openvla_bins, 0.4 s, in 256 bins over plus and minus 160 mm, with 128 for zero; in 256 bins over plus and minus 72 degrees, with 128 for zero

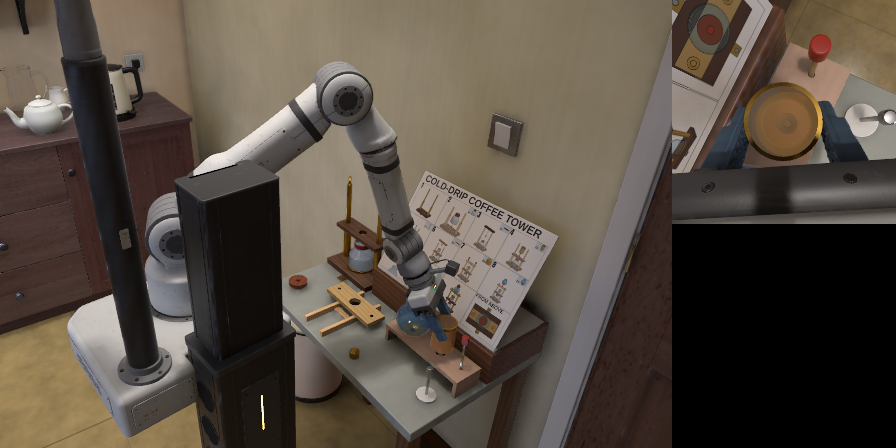R 249 236 1226, 46 86 24, -41 44 -80, 54. Base. Camera 929, 3 -87 -49

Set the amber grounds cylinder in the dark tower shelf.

124 67 105 128 128 128 115 128 128 128
